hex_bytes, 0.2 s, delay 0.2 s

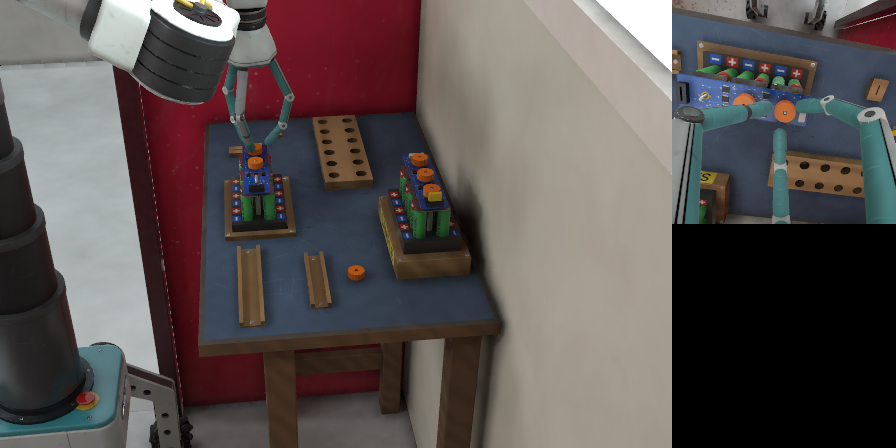R -140 697 1330, 0 100 1, 25 -1 97, 30, tips 0 -20 198, 19 10 200, -21 7 199. Camera 804, 0 55 84, 100 1 0

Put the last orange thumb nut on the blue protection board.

64B6567F98167F174AD1D800800800800800800800800800
